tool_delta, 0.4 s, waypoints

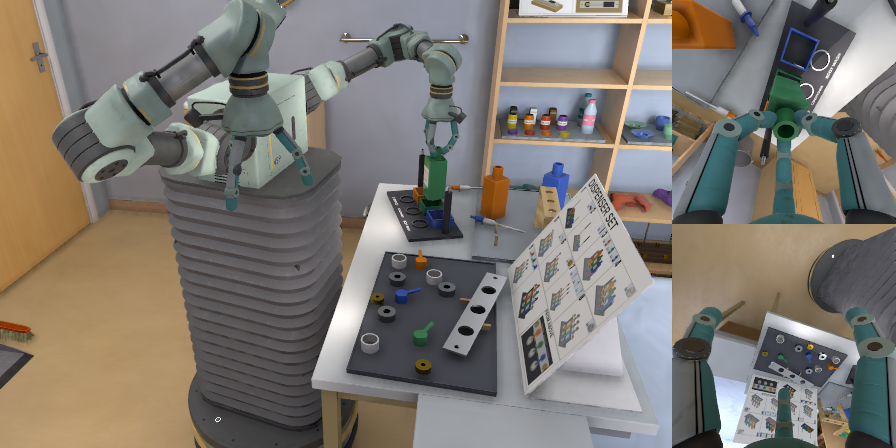R -138 362 835, 0 100 0, 38 0 92, 142, tips 0 -82 147, 71 41 147, -71 41 147. L 267 537 1435, -1 100 0, -55 0 -84, 21, tips 0 21 146, 15 -9 146, -15 -9 147. Base. Camera 1537, -1 47 88, 100 2 0

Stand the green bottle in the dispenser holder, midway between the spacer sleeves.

R500501500t500500500 L499502509499500502485t500483492i480511488m522513486 B500500500
